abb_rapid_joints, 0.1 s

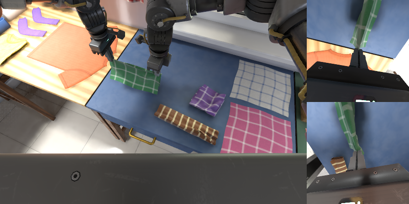R joints 98 1 -111 87 -69 6 109, 528 -19 900, 7 1 -100, 93 -37 6, 2. L joints 100 19 -118 79 -63 13 39, 612 193 899, 4 -6 -100, -93 37 -6, 2. Torso joints 731. Base. Head 0 62. Camera 114 0 1408, 47 0 -88, 0 -100 0
T_ROB_R: MoveAbsJ [98.3,0.5,-111.2,87.2,-68.7,5.6,108.9], vmax, fine, tool0;
T_ROB_R: g_MoveTo 2.2;
T_ROB_L: MoveAbsJ [99.6,19.2,-118.3,78.5,-63.0,13.3,38.9], vmax, fine, tool0;
T_ROB_L: g_MoveTo 2.1;
Set_torso [731.0];
Set_base [0.0,0.0,0.0];
Set_head [-0.1,61.9];

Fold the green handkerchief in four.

T_ROB_R: MoveAbsJ [100.2,0.7,-110.0,89.5,-70.2,5.0,110.8], vmax, fine, tool0;
T_ROB_R: g_MoveTo 4.0;
T_ROB_L: MoveAbsJ [101.3,20.6,-117.1,81.6,-63.4,12.2,40.2], vmax, fine, tool0;
T_ROB_L: g_MoveTo 4.0;
Set_head [-0.2,62.0];
